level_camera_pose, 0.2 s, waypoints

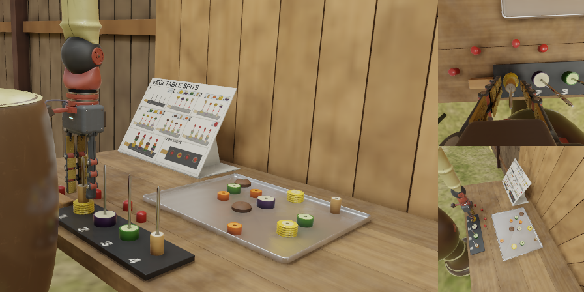R -277 299 906, 0 100 -1, 72 0 -70, 47. Base. Camera 372, 1 21 98, 100 -5 0
R431575476500600499572500430047 B500500500

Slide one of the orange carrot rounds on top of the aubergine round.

R431560476500600500572500430047
